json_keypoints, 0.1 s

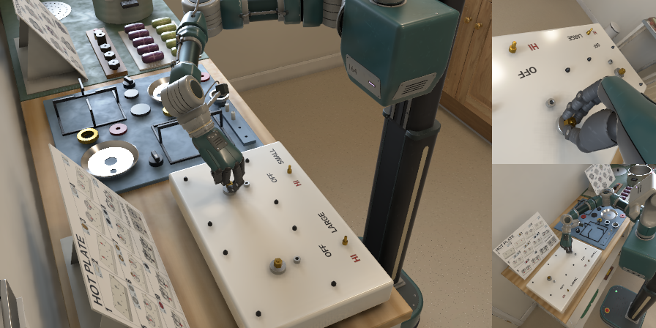R 474 53 962, -1 -1 -100, -40 92 0, 6, tips 15 37 124, 24 56 126, 6 59 125, -10 40 59, -21 40 53. Base. Camera 813 875 1767, -32 -69 -65, -90 43 -2
{"arm": {"points": [475.9, 54.0, 1081.6, 479.4, 40.9, 961.7, 469.1, 64.6, 961.6], "thumb": [15.0, 37.0, 123.8], "index": [24.4, 56.4, 125.7], "middle": [5.9, 59.3, 125.2], "ring": [-10.1, 40.3, 58.7], "little": [-21.4, 40.4, 53.1]}, "base": [0.0, 0.0, 0.000]}

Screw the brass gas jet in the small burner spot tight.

{"arm": {"points": [475.4, 52.7, 1082.4, 474.6, 42.8, 962.4, 474.2, 62.8, 962.4], "thumb": [17.0, 50.4, 119.3], "index": [21.9, 47.4, 122.5], "middle": [5.8, 51.8, 122.2], "ring": [-10.0, 40.8, 57.5], "little": [-21.3, 41.2, 51.3]}, "base": [0.0, 0.2, 0.000]}
